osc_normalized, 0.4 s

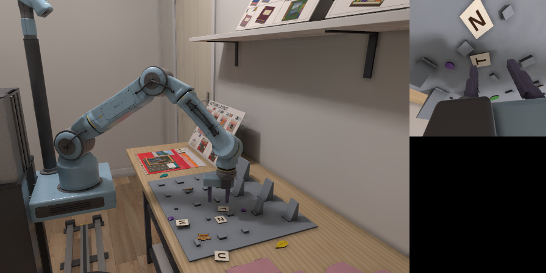R 528 -352 51, -1 1 -100, -89 45 1, 48. Base. Camera 114 -1167 541, 37 89 -28, 93 -38 0

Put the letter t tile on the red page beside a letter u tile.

[0.048, -0.002, -0.013, 0.000, 0.000, 0.000, -0.34, 0.000, 0.000, 0.000]
